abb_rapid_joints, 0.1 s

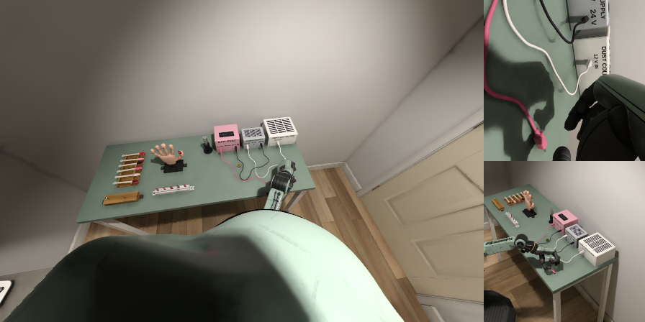R joints -2 -4 107 -10 -49 -47, 620 -33 41, 42 -57 -71, 81 59 1, 14, tips 22 33 128, 23 80 130, 8 53 89, -13 48 80. Torso joints 646. Base. Head 25 56. Camera 94 30 834, 51 24 -83, 43 -90 0
MoveAbsJ [-2.1,-3.6,107.4,-9.6,-48.8,-47.2], vmax, fine, tool0;
g_MoveTo 13.9;
Set_thumb [22.1,33.2,128.3];
Set_index [23.3,80.0,130.2];
Set_middle [7.8,52.5,89.3];
Set_ring [-13.5,48.1,79.6];
Set_torso [645.9];
Set_base [0.0,0.0,0.0];
Set_head [25.4,56.0];

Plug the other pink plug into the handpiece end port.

MoveAbsJ [-1.4,-3.5,106.3,-8.7,-47.9,-48.6], vmax, fine, tool0;
g_MoveTo 14.2;
Set_thumb [22.1,33.0,128.3];
Set_middle [7.7,52.1,89.8];
Set_ring [-13.5,48.1,79.7];
